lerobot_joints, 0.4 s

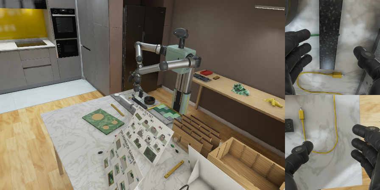R joints 99 64 -119 128 -62 -34 -123, 483 -319 154, 41 -8 -91, -1 -100 9, 61, tips 0 -41 145, 23 39 147, 0 38 147, -23 38 146. L joints 86 -17 -120 50 -66 15 -19, 546 -110 72, -2 1 -100, 100 -2 -2, 68, tips 0 44 145, 23 -42 147, 0 -42 147, -23 -42 147. Torso joints 894. Base. Camera 1652 1329 1080, -56 -68 -47, -79 60 7
{"right_j1.pos": 98.7, "right_j2.pos": 64.4, "right_j3.pos": -119.2, "right_j4.pos": 127.9, "right_j5.pos": -61.8, "right_j6.pos": -33.7, "right_j7.pos": -123.2, "right_grip.pos": 49, "right_thumb_x.pos": 0.0, "right_thumb_y.pos": -40.6, "right_thumb_z.pos": 144.9, "right_index_x.pos": 23.0, "right_index_y.pos": 38.7, "right_index_z.pos": 146.7, "right_middle_x.pos": 0.0, "right_middle_y.pos": 38.4, "right_middle_z.pos": 146.8, "right_ring_x.pos": -23.0, "right_ring_y.pos": 38.4, "right_ring_z.pos": 146.5, "left_j1.pos": 85.9, "left_j2.pos": -17.3, "left_j3.pos": -119.7, "left_j4.pos": 50.3, "left_j5.pos": -65.5, "left_j6.pos": 15.1, "left_j7.pos": -19.1, "left_grip.pos": 54, "left_thumb_x.pos": 0.0, "left_thumb_y.pos": 43.8, "left_thumb_z.pos": 145.0, "left_index_x.pos": 23.0, "left_index_y.pos": -41.8, "left_index_z.pos": 146.7, "left_middle_x.pos": 0.0, "left_middle_y.pos": -42.0, "left_middle_z.pos": 146.5, "left_ring_x.pos": -23.0, "left_ring_y.pos": -42.0, "left_ring_z.pos": 146.9, "t1.pos": 893.8, "forward.pos": 0.0, "left.pos": 0.0, "turn_left.pos": 0.0}

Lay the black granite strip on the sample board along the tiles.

{"right_j1.pos": 98.7, "right_j2.pos": 64.4, "right_j3.pos": -119.2, "right_j4.pos": 127.9, "right_j5.pos": -61.8, "right_j6.pos": -33.7, "right_j7.pos": -123.2, "right_grip.pos": 49, "right_thumb_x.pos": 0.0, "right_thumb_y.pos": -40.4, "right_thumb_z.pos": 144.9, "right_index_x.pos": 23.0, "right_index_y.pos": 38.5, "right_index_z.pos": 146.0, "right_middle_x.pos": 0.0, "right_middle_y.pos": 38.2, "right_middle_z.pos": 146.9, "right_ring_x.pos": -23.0, "right_ring_y.pos": 38.1, "right_ring_z.pos": 146.5, "left_j1.pos": 84.6, "left_j2.pos": -18.0, "left_j3.pos": -120.6, "left_j4.pos": 48.7, "left_j5.pos": -64.8, "left_j6.pos": 15.1, "left_j7.pos": -19.7, "left_grip.pos": 53, "left_thumb_x.pos": 0.0, "left_thumb_y.pos": 43.4, "left_thumb_z.pos": 145.0, "left_index_x.pos": 23.0, "left_index_y.pos": -41.5, "left_index_z.pos": 146.7, "left_middle_x.pos": 0.0, "left_middle_y.pos": -41.7, "left_middle_z.pos": 146.5, "left_ring_x.pos": -23.0, "left_ring_y.pos": -41.6, "left_ring_z.pos": 146.9, "t1.pos": 893.8, "forward.pos": 0.0, "left.pos": -0.1, "turn_left.pos": 0.0}
